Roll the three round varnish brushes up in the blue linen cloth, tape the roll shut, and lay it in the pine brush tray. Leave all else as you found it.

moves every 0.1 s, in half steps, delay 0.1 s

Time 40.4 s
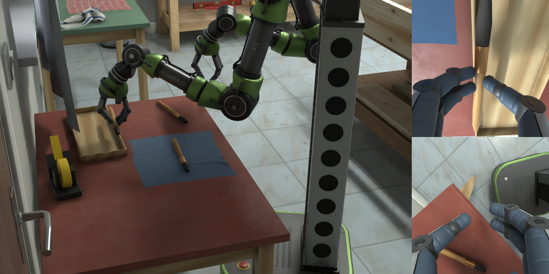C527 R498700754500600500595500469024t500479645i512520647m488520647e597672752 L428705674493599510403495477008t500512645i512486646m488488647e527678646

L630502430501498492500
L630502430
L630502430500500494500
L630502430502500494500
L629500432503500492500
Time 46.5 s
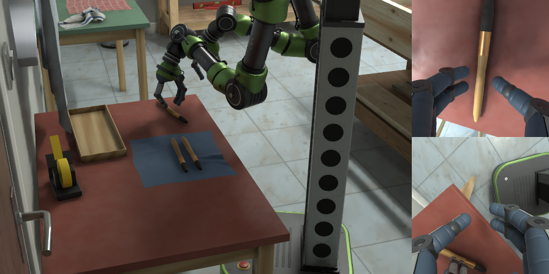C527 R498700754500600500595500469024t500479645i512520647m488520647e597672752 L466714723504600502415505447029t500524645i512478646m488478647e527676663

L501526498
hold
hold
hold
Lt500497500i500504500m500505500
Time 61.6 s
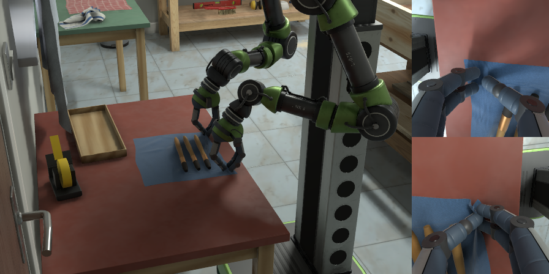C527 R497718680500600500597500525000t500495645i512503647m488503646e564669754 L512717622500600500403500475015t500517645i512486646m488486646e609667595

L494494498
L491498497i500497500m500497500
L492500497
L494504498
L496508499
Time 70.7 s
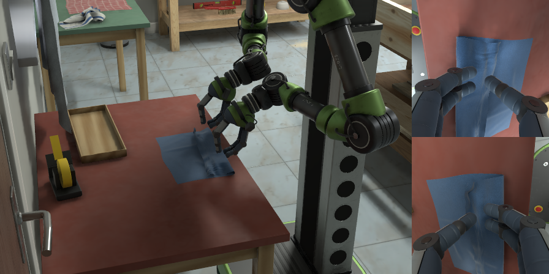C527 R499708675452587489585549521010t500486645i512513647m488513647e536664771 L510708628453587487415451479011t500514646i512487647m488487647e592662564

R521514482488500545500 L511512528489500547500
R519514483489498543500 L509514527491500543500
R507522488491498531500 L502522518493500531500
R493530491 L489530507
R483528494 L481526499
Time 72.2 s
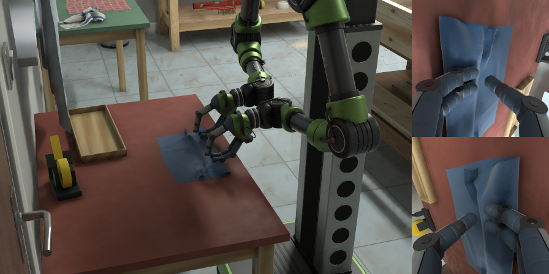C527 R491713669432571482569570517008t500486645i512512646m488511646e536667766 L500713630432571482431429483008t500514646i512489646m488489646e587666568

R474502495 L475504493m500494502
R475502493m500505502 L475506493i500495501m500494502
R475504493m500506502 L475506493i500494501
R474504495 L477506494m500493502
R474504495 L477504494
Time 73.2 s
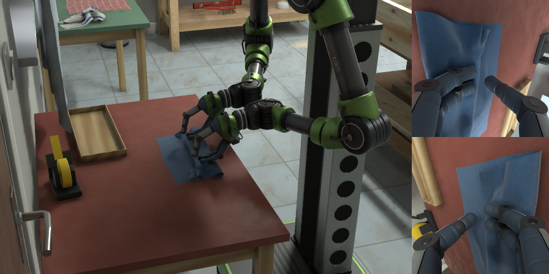C527 R481713666432571482569570517009t500486645i512513647m488512647e547669762 L491712628432571483431429482010t500514646i512487646m488487647e596667577

R474504495 L475506493
R474506495 L475506493
R474502495m500507502 L477504494
R480490497 L482490496
R490476498 L492478497
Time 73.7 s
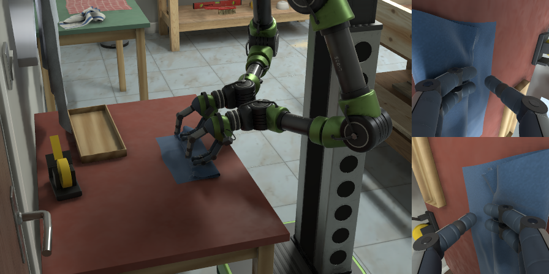C527 R476712665432571482569570518010t500486645i512514647m488514647e551670759 L486712627432571483431430482011t500514646i512486647m488486647e598669582

R518474504i500502500 L518474504
R545478512i500499499m500500501 L545478512i500501499m500500499
R566488518m500496499 L566488518i500504499m500504499
R570496519m500495498 L568496518m500505499
R550500514i500499500 L549500512i500503499
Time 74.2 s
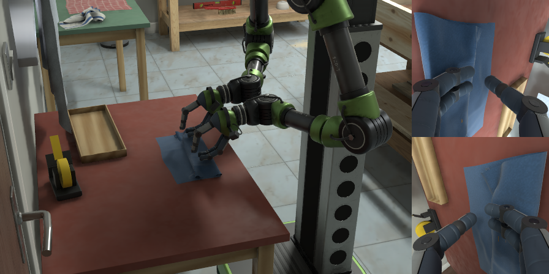C527 R484709667432571482569571518011t500486645i512514646m488515647e543668765 L494709629431571483432429483012t500514646i512486647m488485647e594666573

R527502508 L526502505
Rm500499500
hold
L502500501
hold
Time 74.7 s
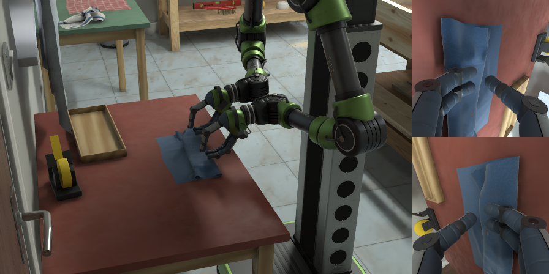C527 R488709668432571482569571518010t500486645i512513646m488513647e539667766 L498709629431571482431429483010t500514646i512487647m488487647e591666569

R504510499 L504508501
R508526501 L508524503
R502532501 L502532501
R486524497 L486524497
R472512494 L473512492
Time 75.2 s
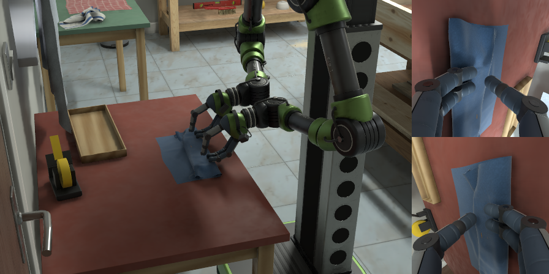C527 R488713668432571482569571518009t500486645i512513646m488513646e539668765 L498713629431571483432429483010t500514646i512487646m488488647e590666570

R465504491 L463504491m500499500
R461502490 L461502490
R459502489 L459502489i500498501m500497501
R457502489i500502501m500503501 L459502489i500497501m500496501
R457502491 L459502489
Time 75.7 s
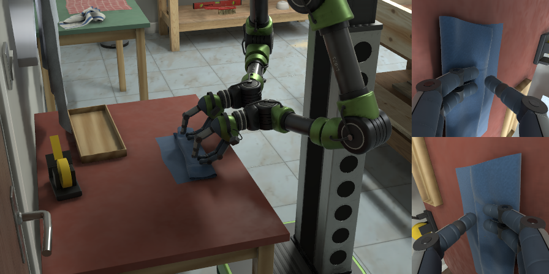C527 R480713666432571482569570518008t500486645i512512646m488511646e547669762 L490713627432571482431429483007t500514646i512490646m488490646e597668578

R457502491m500504501 L457502489i500495502m500495502
R457504491m500505502 L457504489m500494502
R457504491 L457504489i500494502m500493502
R457504491i500503501m500506502 L459504489
R457502491 L459504489m500493502
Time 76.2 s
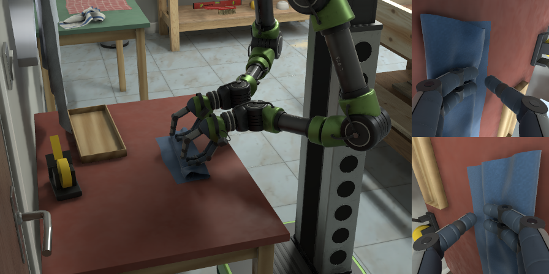C527 R472713664432571482569570517008t500486645i512512646m488511646e553671756 L482713625432571483431429483009t500514646i512489646m488489646e599670587

R457504491i500503501 L459506489
R463498491m500507502 L463498491i500494502
R474484495 L473484492m500493502
R500474500 L498474499i500495501
R531472507i500500499m500504501 L531472509
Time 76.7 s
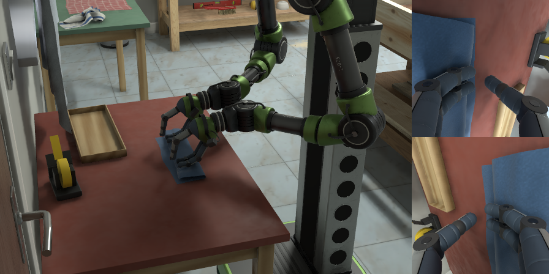C527 R465711662432571482569570518012t500486645i512514647m488516648e555673751 L475711624432571483431430483014t500514646i512484648m488483648e598672592

R558480515i500499499m500498499 L558482515i500502499m500502499
R572492520m500496499 L572492518i500504499m500504499
R562498516i500499500 L561500514
L537500509m500503499
R516502504
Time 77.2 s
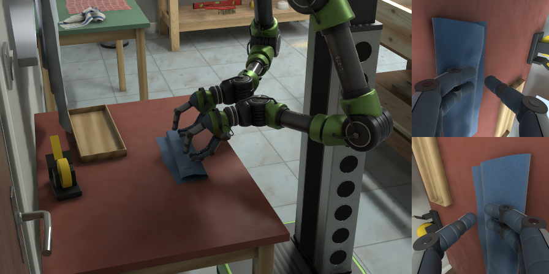C527 R477709665432571482569571518010t500486645i512513646m488514647e550669760 L487709627431571483432429483011t500514646i512486647m488486647e599668581

hold
hold
hold
hold
hold
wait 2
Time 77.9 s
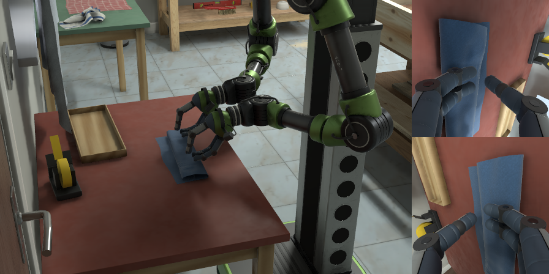C527 R477709665432571482569571518010t500486645i512513646m488513647e550669761 L487709627432571483431429483011t500514646i512487647m488487647e598668580

R498500499501500496500 L498500499502500494500
R492498499504500489500 L492500497502500488500
R482498496506502477500 L482498496506500477500
R474496495508502467500 L474496495508500467500
R469494493511500459500 L470494493511500459500
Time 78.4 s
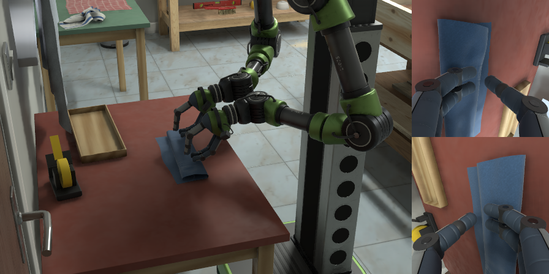C527 R475709665440578485576562519010t500486645i512513646m488513647e553671757 L485709626440578484424438481011t500514646i512487647m488487647e600669585

R467492490509500457500 L467492492511500457500
R465492490510500455500 L465494491512500455500
R465494490510500455500 L465494491512502455500
R465494490512498455500 L464494493512502455500
R465496490512498455500 L464494493512502455500
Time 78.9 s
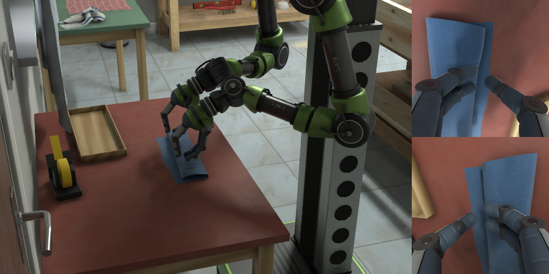C527 R469708663467594492591534522010t500486645i512513646m488513647e554676740 L479709624467594491409466476011t500514646i512487647m488487647e592675601

R465496490512498455500 L464496493512502455500
R467498490510498455500 L467498492512502455500
R471512492510498461500 L472514494510502461500
R479532494507498469500 L479530494507500469500
R488546498505500481500 L489546496505500481500
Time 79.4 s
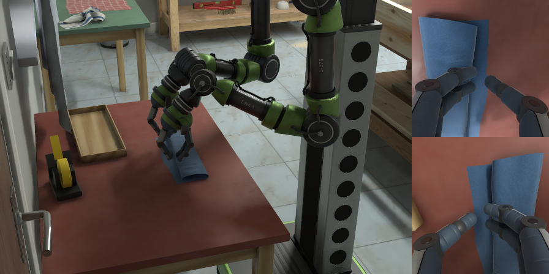C527 R463710662496600499597504525010t500486645i512513646m488513647e543680723 L473711623496600499403496476011t500514646i512487647m488487647e573679611

R496548501 L496548499
R500540500 L500540500
R502528501 L502528501
R506516502 L506516502
R511508504 L512508502
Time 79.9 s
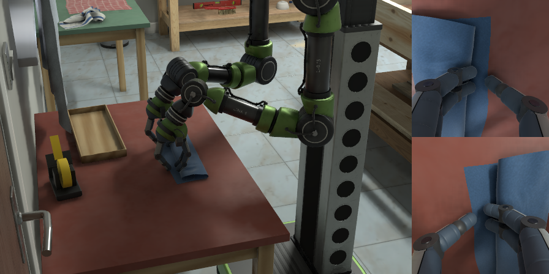C527 R462718662500600500597500524009t500486645i512513646m488513647e542680722 L472718623500600500403500476010t500514646i512487647m488487646e572679611

R523502506 L523502506
R533502508m500501500 L533502508
R539502510 L541502511i500499500
R539502510m500502500 L541502511
R533502510 L533502508m500499501
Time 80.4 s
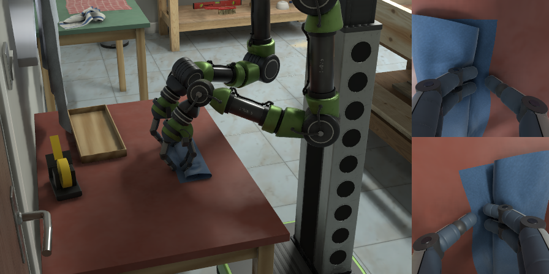C527 R467718663500600500597500525009t500486645i512512646m488512646e546679726 L478718624500600500403500476010t500514646i512487647m488488646e577679609

R525500507 L526500505
R516490504i500501501 L514490503
R508476501i500502501 L508476501m500498500
R506454502498500506500m500501501 L506456502498500506500
R509440503497500514500i500500499 L509442503495500513500m500499500
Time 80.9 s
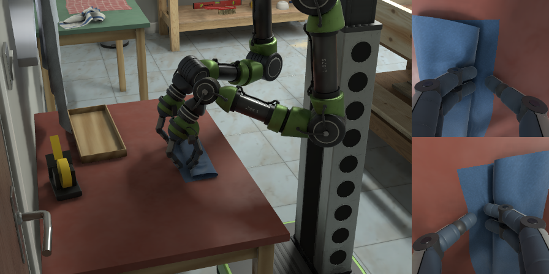C527 R470715664500600500597501524010t500486645i512514647m488514646e547679728 L480715625499600500403499476011t500514646i512487647m488486647e580679609

R521450506494500528500m500499500 L521450506493500525500m500501500
R531468507491500537500i500499500m500499500 L533466508491500537500m500501500
R539484510489500543500 L541482511489500543500
R541488511487500546500 L543490511487500546500
R543492511489500547500 L541492511489500547500
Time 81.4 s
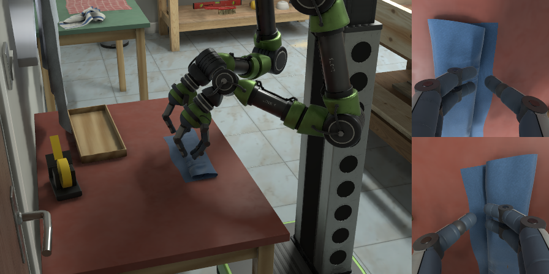C527 R476708665475597494594525523010t500486645i512513647m488513647e554676742 L486708626476597493406475476010t500514646i512487647m488487647e593675600

R541492511489500547500 L541492511488500549500
R541494511487498546500 L539492510489502547500
R539494510487498546500 L539494510487502546500
R537494509487498546500 L537494509487502546500
R533492508488500545500 L535494510490500545500
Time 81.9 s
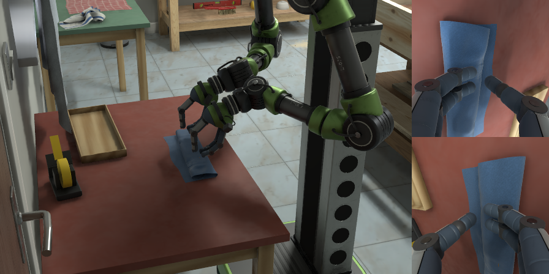C527 R483707667445583487580556520010t500486645i512513647m488513647e550669762 L494707628446583485420444480010t500514646i512487647m488487647e599667579

R528494506490500535500 L524494509493500536500
R519496505493500525500 L517494506495500526500
L509496503497500514500
R506498502497500508500
R502498501
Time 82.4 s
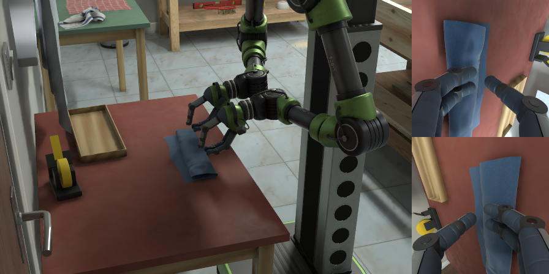C527 R487706668432571483569570517010t500486645i512513647m488513647e540667766 L497705629432571483431430483010t500514646i512487647m488487647e592665570

hold
hold
hold
R502516501 L500516500
R502530501 L500530500
R496542499 L492542497
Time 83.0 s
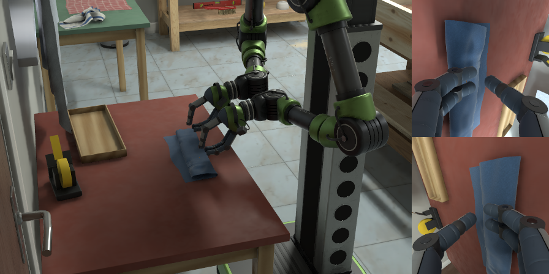C527 R487707668431570482568571517010t500486645i512513647m488513647e540667766 L497708629432571483431430483010t500514646i512487647m488487647e592666570

R484544496 L482544496
R467532492 L467532492
R451518488 L451518488
R434506482 L434506482
R420504479i500501500 L421504477
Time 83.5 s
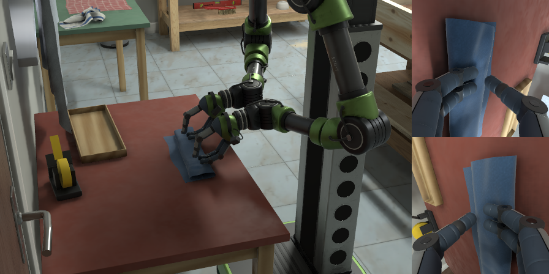C527 R480713666431570482568571517007t500486645i512511646m488509646e547669762 L490713628432571483431430483007t500514646i512490646m488490646e597668578

R410504478m500504501 L411504476m500496501
R408504477i500503500m500505501 L411506476i500495502
R421502482m500506501 L425502479499500502500i500494502m500495502
R441502487i500505501 L442502483m500494502
R462488493m500507501 L464488489i500494502m500494502
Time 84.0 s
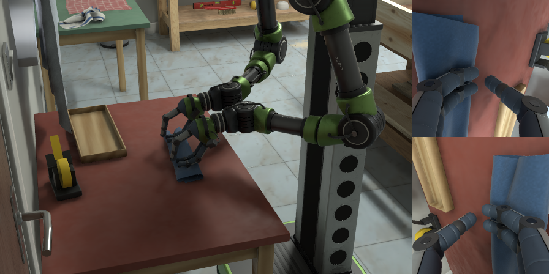C527 R464713662432571482569571517008t500486645i512512646m488510645e555673749 L474713623432571483431430482008t500514646i512489646m488489646e598672594

R484474496m500507502 L485476495m500494502
R516472504i500503501m500506502 L516472504i500494502m500494502
R545476510i500500501m500501501 L545476512i500499500m500498500
R566488518i500499500m500498500 L566486518i500502499m500502499
R570498519m500497499 L570498517i500503499
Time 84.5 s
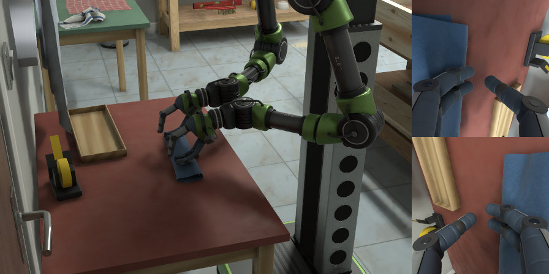C527 R467709663431571482569571517012t500486645i512515647m488516647e555672753 L477709624432571483431429483013t500514646i512484648m488484648e599671590

R550518514i500498499 L550518514m500503499
R523532506 L521532506
R488530498i500499500m500499500 L486530497
R459518489 L459518489
R436506483 L436508483
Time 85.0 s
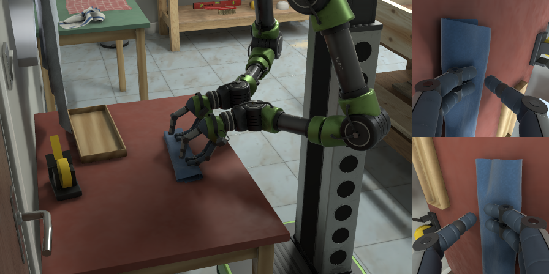C527 R471713664431570482568571517009t500486645i512513646m488511646e553671755 L480713625431571482432429483009t500514646i512488646m488488646e599670588

R418504479 L422504480
R410506478 L413504477m500496501
R408504477i500503501m500504502 L411506476i500496501
R421504482m500505502 L425504479i500495501m500495502
R439500486i500504501m500506502 L442502483m500494502
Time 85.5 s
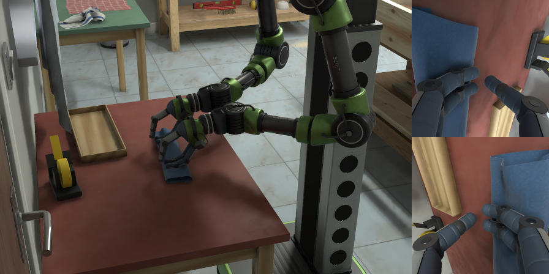C527 R454713659432571482569571517007t500486645i512511646m488510646e555676741 L464713621432571483431430482007t500514646i512490646m488490645e593675601

R463488491i500504501m500506502 L464488489i500494501m500494502
R482476496m500507502 L483476494m500494502
R516472504m500506501 L514472503
R545476512i500500499m500502500 L545476510i500500501m500499501
R568488518i500499499m500498499 L566486518i500502500m500502499
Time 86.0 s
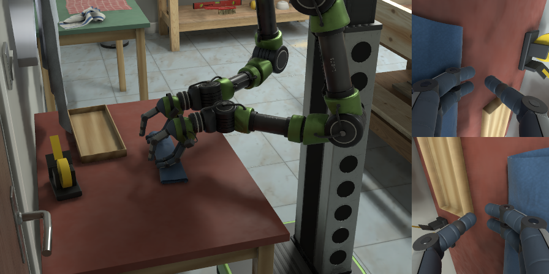C527 R452709659432571482569571517012t500486645i512514647m488516648e555676740 L462709620432571483431429483013t500514646i512484647m488484648e592675601

R572496520i500499500m500497499 L572496518
R552498515 L551500512
R527500508
Ri500499500 L508500503m500501500
hold
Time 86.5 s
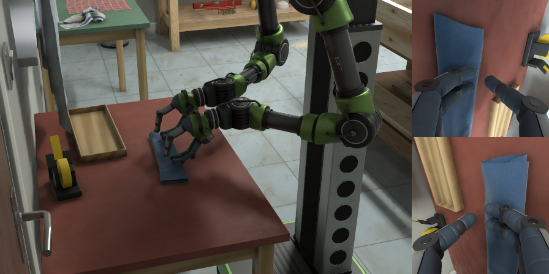C527 R462709662431570482568571517010t500486645i512514647m488514647e556673748 L472709623431571483432429483011t500514646i512486647m488486647e597673595

L502500501
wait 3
L502500501
hold
hold
R512516502 L509516503
R519530505 L511530504
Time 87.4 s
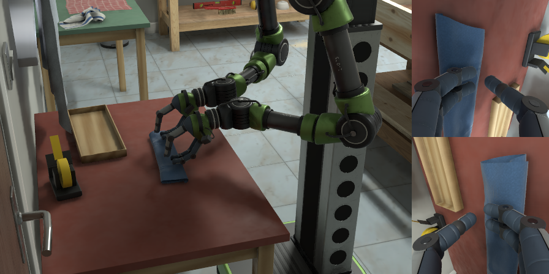C527 R462709662431570482568571517010t500486645i512513647m488514647e556673748 L472709623431571483431429483011t500514646i512486647m488487647e597672595

R502532501 L496530499
R472520494 L469518493
R440506484 L442506485
R420504479i500501500 L424504481
R411502476 L416504478m500497501
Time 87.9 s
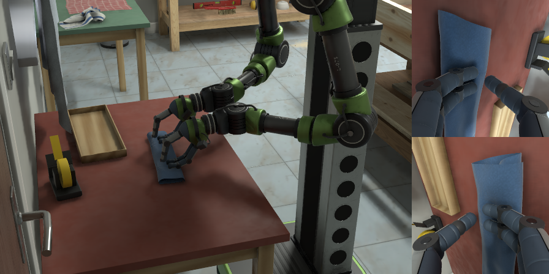C527 R456713660431570482568571517008t500486645i512511646m488510646e555675743 L466713622431571483432429483008t500514646i512489646m488490646e594674600

R411504476 L417504476i500497501m500496501
R424504481i500503501m500504502 L430504481i500495502m500495501
R442500485m500505502 L446500485
R463488491i500505501m500506502 L465488490i500494502m500493502
R482474496i500505502m500506502 L485476495m500493502
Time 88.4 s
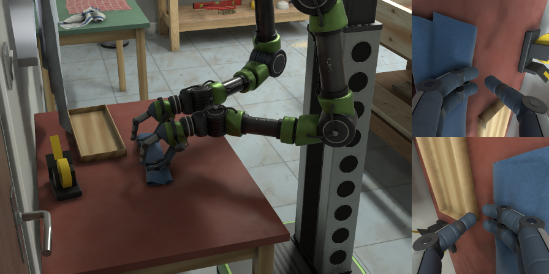C527 R442713656432571482569571517008t500486645i512512646m488511646e551678732 L452713618432571483431430483009t500514646i512488646m488489646e585678606

R515472505m500506501 L515472501i500495501m500494502
R545476512i500501500m500502500 L543476509i500499500m500499501
R568488518i500498499m500499499 L563486514i500502500m500502500
R572494518m500497499 L566494518i500503499m500503499
R553500513 L548500513
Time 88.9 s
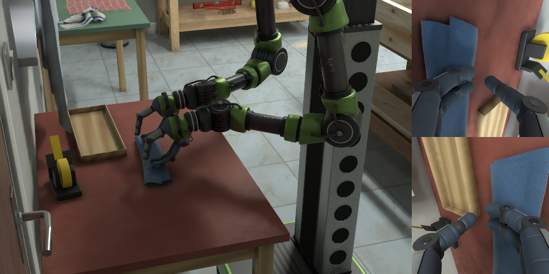C527 R450709658431571482568571517011t500486645i512514647m488515647e554676738 L460709620432571483431429483012t500514646i512486647m488485647e591676603

hold
hold
hold
hold
L503498499
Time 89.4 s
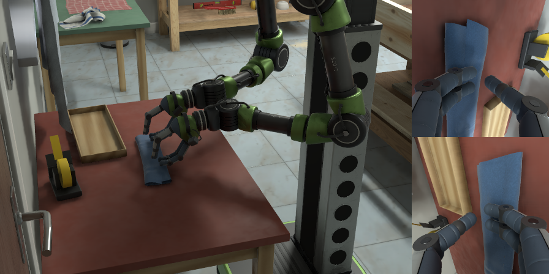C527 R453709659431571482568571517010t500486645i512513646m488513646e555676741 L463709621432571483431429483011t500514646i512487647m488486647e593675601

R506508502 L504508499
R511524504 L508524501
R509530503 L504532501
R496524499 L494524500
R481512495 L480510497
R467504492 L470504493
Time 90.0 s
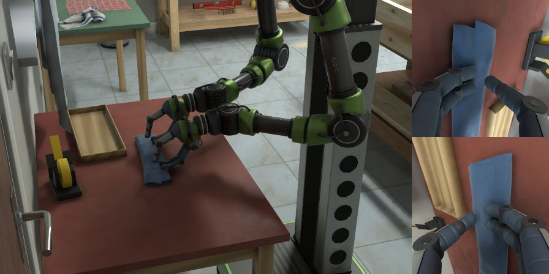C527 R454713659431570482568571517009t500486645i512512646m488512646e555676741 L463713621431571482432429483009t500514646i512488646m488488646e592675602

R459502489m500502501 L465502491
R455502488i500501501 L463502491i500498501
R459502489m500503502 L465502490i500497501m500497501
R467502492i500503501m500504502 L473502492
R479502494i500503501m500505502 L481502495i500496502m500496502
